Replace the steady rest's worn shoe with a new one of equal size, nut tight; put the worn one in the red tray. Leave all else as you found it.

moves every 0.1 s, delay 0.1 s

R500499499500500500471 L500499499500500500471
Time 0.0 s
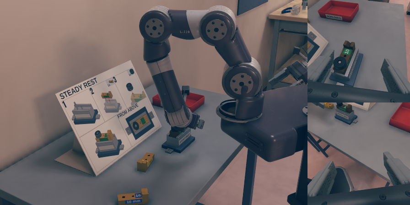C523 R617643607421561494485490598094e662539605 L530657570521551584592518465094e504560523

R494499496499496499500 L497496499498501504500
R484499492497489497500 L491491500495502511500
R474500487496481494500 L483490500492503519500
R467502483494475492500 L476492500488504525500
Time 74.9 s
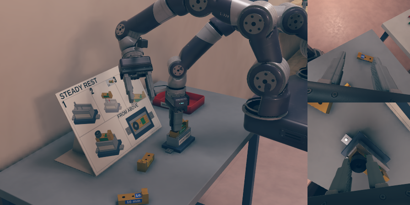C523 R521668577500600500469500595031e574567581 L491617523520570431404501472052e536545538

hold
R501497499500476500510
R501498499500453500509 L502499500
R502499500500442500500
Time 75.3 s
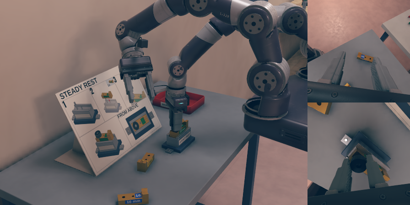C523 R521668577501600500460500592039e574567581 L491617523520570431404501472052e537545538

R502501501500442500500
R502501501500443500500
R501500500500443500500
R502500500500443500500
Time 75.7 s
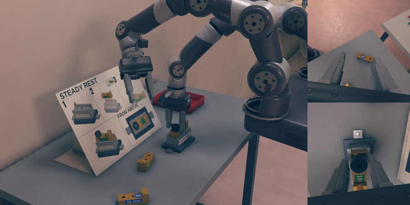C523 R521669577501600500405500532040e574567581 L492617523520570431404501472052e536545538

R502500500500443500500
R502500500500443500500
R501500500500443500500
R501499500500443500500
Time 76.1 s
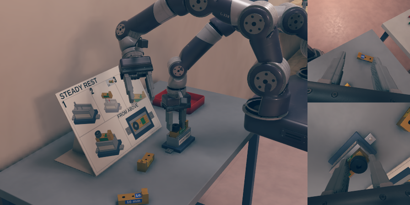C523 R521669577501600500413501451040e574567581 L492617523520570431404501472052e536545538

R501499500500443500500
R501499500500443500500
R502499501500443500500
R502499501501443501500
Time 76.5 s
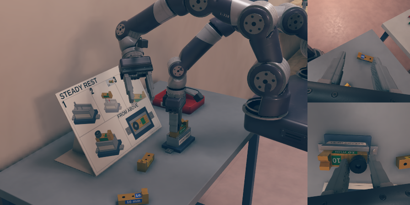C523 R521669577501600500478500402040e574567581 L492617523520570431404501472052e536545538

R501499500501443501500
R501499499500443500500
R502499500500442499500
R502499501501442500500
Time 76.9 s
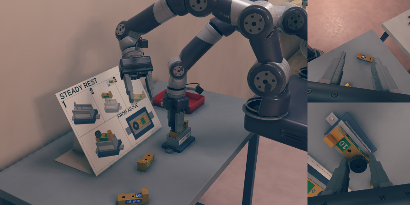C523 R521669577500600500558500418040e574567581 L492617523520570431404501472052e536545538

R501499500501443500500
R501499500500443500500
R501499500500443500500
R502499500500443500500
